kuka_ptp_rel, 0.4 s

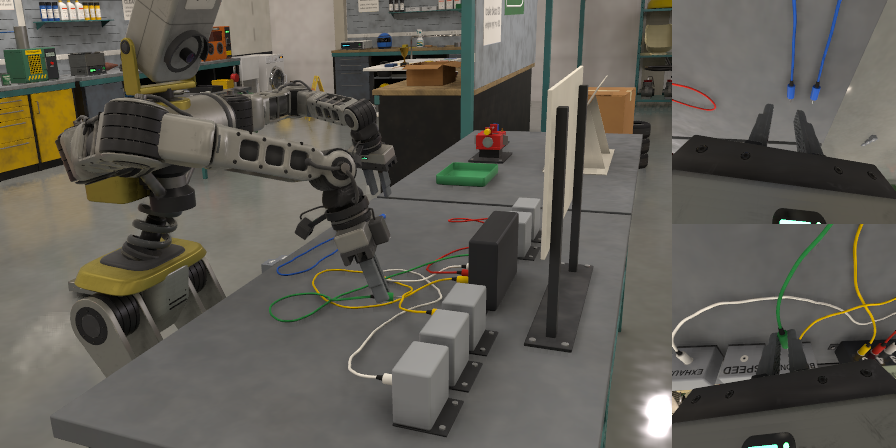R joints 107 35 -118 92 90 -57 42, 551 -160 80, 33 9 -94, -26 97 0, 12. L joints 89 94 -92 128 69 -94 108, 318 447 83, 9 33 -94, -96 26 0, 30. Torso joints 390. Base. Camera 916 -1090 491, -41 87 -29, 91 41 -4

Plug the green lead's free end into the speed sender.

R: PTP_REL {A1 -3.35, A2 0.73, A3 -0.65, A4 -10.93, A5 0.70, A6 0.15, A7 -0.21}
R: GRIP(0.3)
L: PTP_REL {A1 -2.06, A2 -0.87, A3 -1.44, A4 -2.32, A5 -0.50, A6 0.20, A7 9.80}
